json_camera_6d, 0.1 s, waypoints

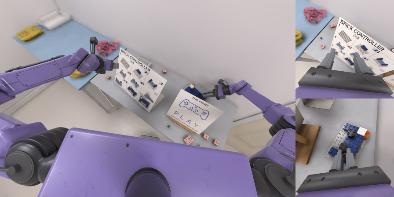R 435 -29 786, -62 17 77, 27 -87 42, 14. L -202 -189 577, 17 -25 95, 97 23 -11, 58. Base. Head 8 64. Camera 766, 0 -44 -90
{"right": {"position": [0.435, -0.029, 0.786], "rotation": [-0.738, -0.465, -0.489, 0.271, -0.868, 0.416], "gripper": 0.014}, "left": {"position": [-0.202, -0.189, 0.577], "rotation": [0.192, -0.939, -0.285, 0.966, 0.231, -0.112], "gripper": 0.058}, "base": [0.000, 0.000, 0.000], "head": [0.141, 1.118]}

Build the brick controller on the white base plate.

{"right": {"position": [0.436, -0.024, 0.797], "rotation": [-0.742, -0.458, -0.490, 0.262, -0.871, 0.416], "gripper": 0.001}, "left": {"position": [-0.203, -0.189, 0.578], "rotation": [0.194, -0.938, -0.286, 0.966, 0.234, -0.112], "gripper": 0.058}, "base": [0.000, 0.000, -0.001], "head": [0.141, 1.118]}
